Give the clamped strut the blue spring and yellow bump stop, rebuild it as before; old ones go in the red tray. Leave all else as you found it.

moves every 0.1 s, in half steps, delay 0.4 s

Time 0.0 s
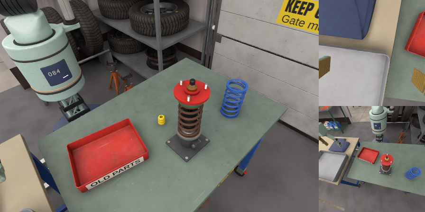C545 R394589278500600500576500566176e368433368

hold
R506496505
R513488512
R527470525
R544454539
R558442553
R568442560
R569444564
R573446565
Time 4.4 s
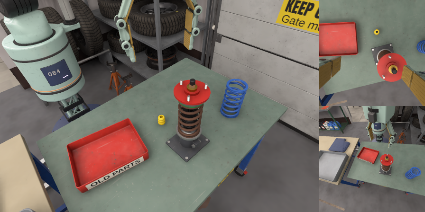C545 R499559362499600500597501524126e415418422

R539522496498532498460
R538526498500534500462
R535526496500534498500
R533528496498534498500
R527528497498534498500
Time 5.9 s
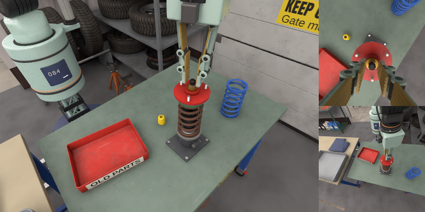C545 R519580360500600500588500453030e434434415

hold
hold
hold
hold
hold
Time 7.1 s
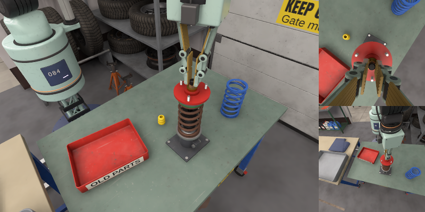C545 R519580360500600500588500453016e434434415

R500454516502510500500
R500448534502520500500
R502468567500526502500
R504496591500528502500
R505522599500528502500
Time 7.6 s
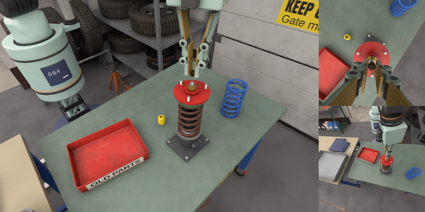C545 R519570361501600500587499451016e430430418

R503542595502526500500
R505566579502526500500
R503584563504526500500
R503598547504528498500
R500602534502528498500
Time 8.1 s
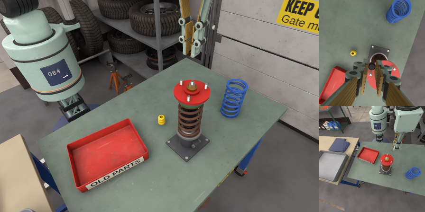C545 R520571384500600499571499430016e430424431

R501606526500526498500
R501608522500526498500
R500606518500524498500
R501606512500524498500
R499608510500524498500
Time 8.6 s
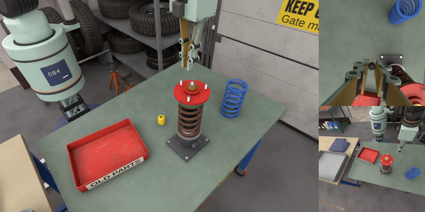C545 R520597396499600500551500414016e441433432

R501608508500524498500
R501608506498524496500
R502608504498524498500
R500602502500522498500
R500594500500520498500
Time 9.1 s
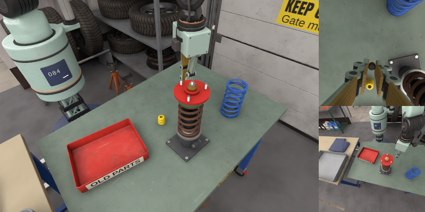C545 R520627400499600500529501404016e455448428

R500576500498514496500
R500554500498508498500
R498534500
R500520500500502498514
R500508500
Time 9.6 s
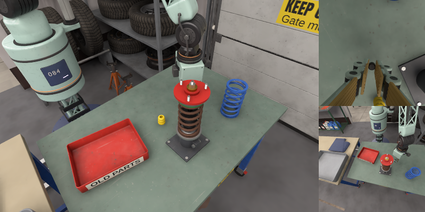C545 R520653401499600500510500401016e466466423

R500502500
hold
hold
hold
R500486500
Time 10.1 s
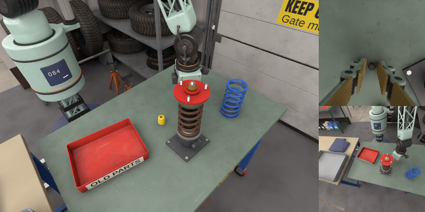C545 R520659401500600500508500400030e468470422

R500468500
R500438500
R500416500500498502500
R498400500
R500398498500498502500
R501396494
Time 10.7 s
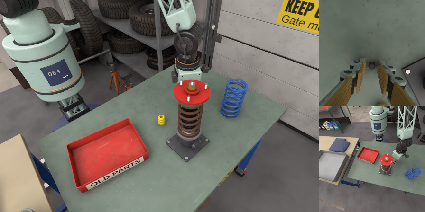C545 R520654401501600500508500400030e465465424

R501394494502498502500
R501394492
R499394490502498502500
R499396488500498502500
R500396484500498502500
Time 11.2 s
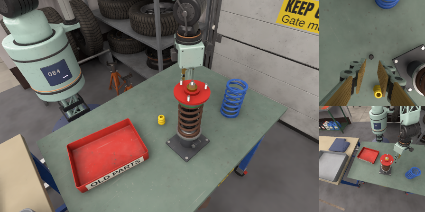C545 R520626400501600499510499400030e453446429

R500396480502498502500
R499398474502498502500
R500400466500498502500
R499406456500496502500
R499420437
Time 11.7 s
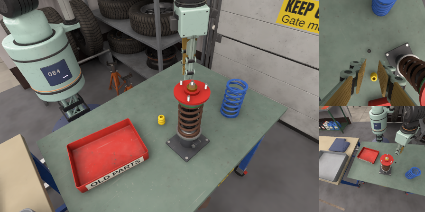C545 R520598397501600499512499401030e439431432

R499440423
R498466407500498502500
R495492399
R497520405500498500500
R497540421
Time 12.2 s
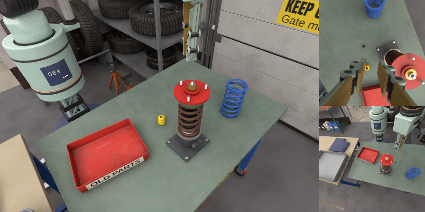C545 R520573384500600500514500401030e430425429

R499554452498498500500
R500558478
R500544496
R500528498
R500512500
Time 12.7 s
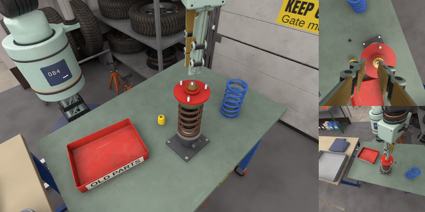C545 R519575361500600502516502401030e433434415

hold
hold
R500500500500500500478
hold
hold
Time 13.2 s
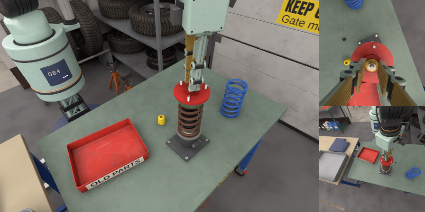C545 R519584360500600500516501401030e435436414

hold
hold
hold
hold
hold
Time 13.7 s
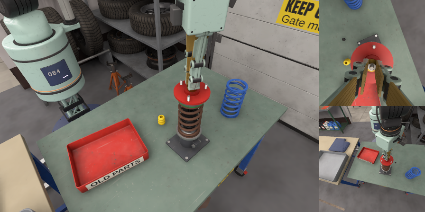C545 R519584360500600500517500401016e435436414

R500500500500466500500
R500500500500432500500
R500500500500420500500
R500500500500420500500
R500500500500422500500
R500500500500422500500
R500500500500420500500
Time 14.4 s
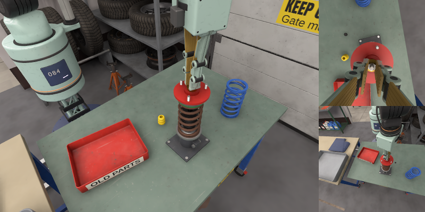C545 R519584360500600500548500412016e435436414

R500500500500420500500
R500500500500422500500
R500500500500422500500
R500500500500420500500
R500500500500420500500
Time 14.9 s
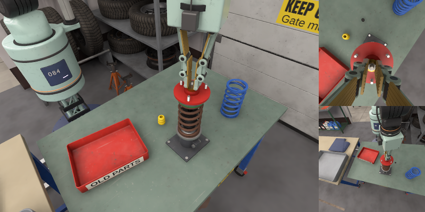C545 R519584360500600500595500469016e435436414

R500500500500422500500
R500500500500422500500
R500500500500422500500
R500500500500420500500
R500500500500420500500
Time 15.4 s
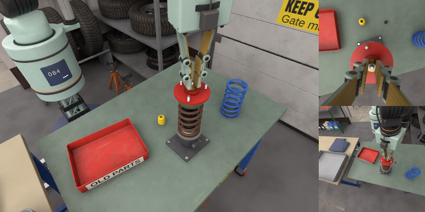C545 R519583360500600500590500543016e435436414

R500500500500420500500
R500500500500422500500
R500500500500422500500
R500500500500422500500
R500500500500420500500
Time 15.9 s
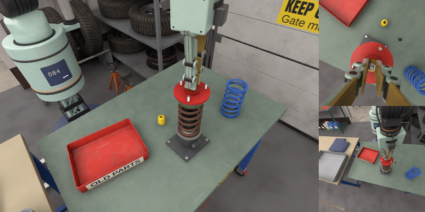C545 R519583360500600500536500593016e435436414

R500500500500420500500
R500500500500422500500
R500500500500422500500
R500500500500420500500
R500500500500420500500
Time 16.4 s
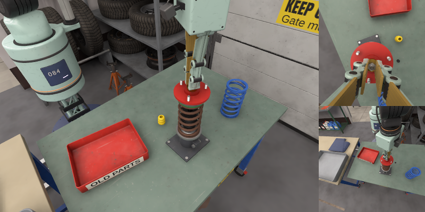C545 R519583360500600500462500593016e435436414

R500500500500422500500
R500500500500422500500
R500500500500420500500
R500500500500420500500
R500500500500422500500
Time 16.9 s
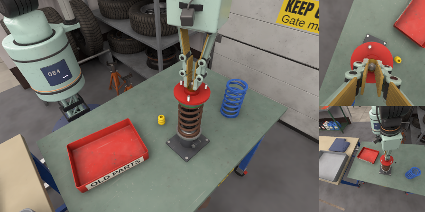C545 R519583360500600500409500541016e435436414

R500500500500422500500
R500500500500422500500
R500500500500424500511
R500500500500450500500
hold
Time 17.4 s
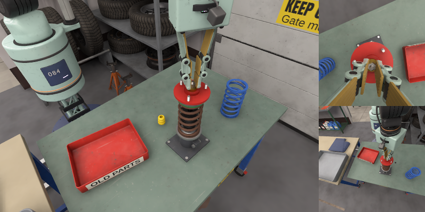C545 R519583360500600500405500468016e435436414

hold
hold
hold
R500500500500534500500
R500500500500568500500
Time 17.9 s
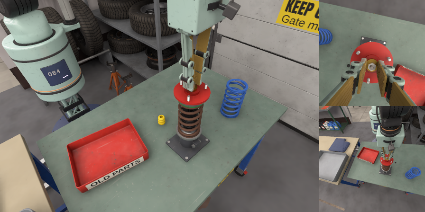C545 R519583360500600500429500430027e435436414

R500500500500582500500
R500500500500582500500
R500500500500582500500
R500500500500582500500
R500500500500580500500
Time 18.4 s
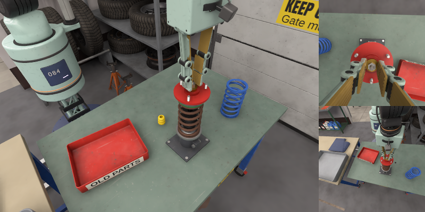C545 R519583360500600500410500457027e435436414

R500500500500580500500
R500500500500580500500
R500500500500580500500
R500500500500582500500
R500500500500582500500
